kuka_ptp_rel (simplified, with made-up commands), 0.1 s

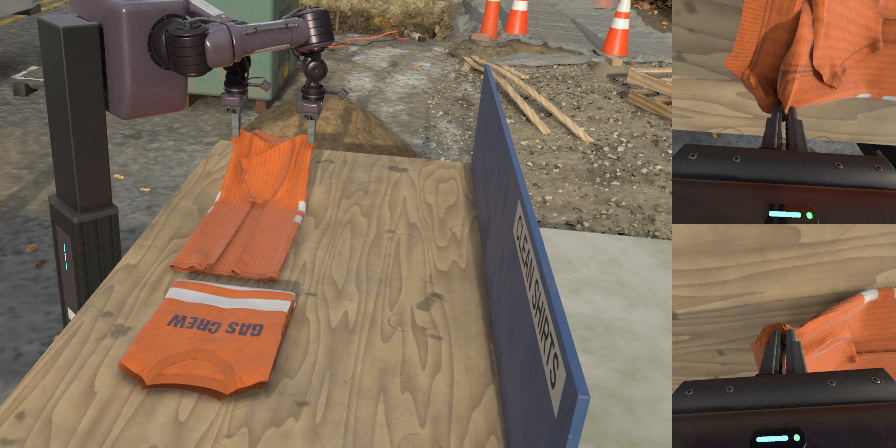R joints 98 16 -113 75 -72 12 17, 554 -83 166, 0 0 -100, -75 -67 0, 4. L joints 99 28 -110 112 -72 1 124, 406 85 164, 0 0 -100, -74 -67 0, 4. Torso joints 821. Base. Camera -781 -1648 867, 62 66 -43, 75 -66 5

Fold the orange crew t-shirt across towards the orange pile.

R: PTP_REL {A1 0.50, A2 1.11, A3 0.30, A4 1.64, A5 -0.36, A6 -0.21, A7 0.40}
R: GRIP(0.0)
L: PTP_REL {A1 1.29, A2 -0.74, A3 -0.50, A4 0.76, A5 0.55, A6 0.87, A7 1.39}
L: GRIP(6.1)
